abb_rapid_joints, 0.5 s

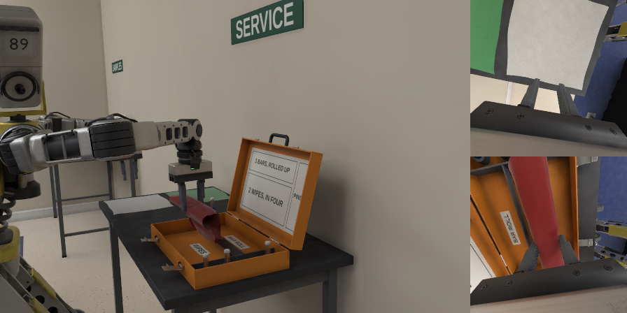R joints 105 57 -103 100 -83 88 129, 454 -286 133, 1 0 -100, -100 -5 0, 39. L joints 101 74 -106 88 -75 82 -78, 432 415 93, 0 -20 -98, -100 0 0, 36. Torso joints 356. Base. Camera 64 -1391 450, 42 89 -16, 90 -43 -3
T_ROB_R: MoveAbsJ [104.7,56.9,-103.3,99.5,-82.7,87.8,128.7], vmax, fine, tool0;
T_ROB_R: g_MoveTo 39.1;
T_ROB_L: MoveAbsJ [101.1,74.4,-106.1,88.3,-75.3,82.1,-78.2], vmax, fine, tool0;
T_ROB_L: g_MoveTo 35.6;
Set_torso [355.6];
Set_base [0.0,0.0,0.0];

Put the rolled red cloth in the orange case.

T_ROB_R: MoveAbsJ [99.5,54.2,-104.7,94.4,-85.3,82.8,129.1], vmax, fine, tool0;
T_ROB_R: g_MoveTo 29.6;
Set_base [0.2,0.0,0.0];
